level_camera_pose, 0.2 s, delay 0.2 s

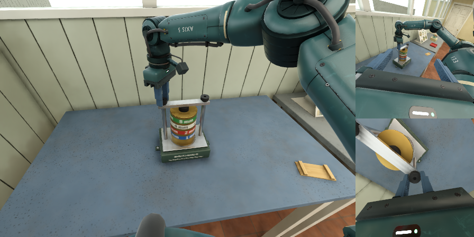R -51 294 448, 1 100 0, -46 0 -89, 29. L -297 56 85, 77 16 61, 62 3 -79, 110. Base. Head -8 40. Camera 547, 0 64 76, 100 0 0
R487574362501600500454500411029 L426514271577516561562503421110 B500500500 E500500

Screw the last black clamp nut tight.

R487574362501600500456500410044
